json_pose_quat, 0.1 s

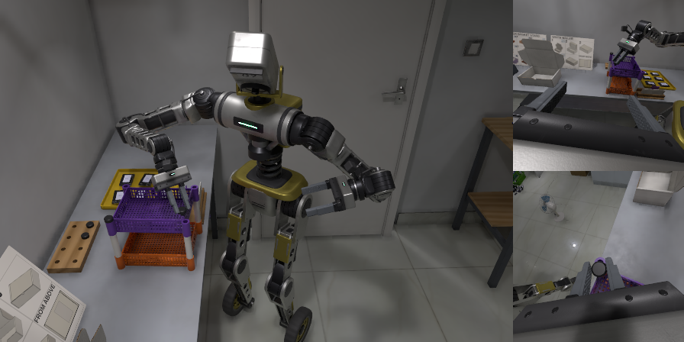R 408 -53 254, 28 58 -77, 91 -42 1, 26. L 275 310 345, 56 -79 -27, -83 -54 -14, 110. Base. Camera 1125 687 1070, -70 -45 -56, -54 84 -1
{"right": {"position": [0.408, -0.053, 0.254], "rotation": [0.181, -0.793, -0.505, -0.289], "gripper": 0.026}, "left": {"position": [0.275, 0.310, 0.345], "rotation": [0.237, 0.678, -0.418, 0.557], "gripper": 0.110}, "base": [0.000, 0.000, 0.000]}

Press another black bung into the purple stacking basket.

{"right": {"position": [0.415, -0.039, 0.242], "rotation": [0.180, -0.793, -0.504, -0.291], "gripper": 0.000}, "left": {"position": [0.274, 0.310, 0.345]}}
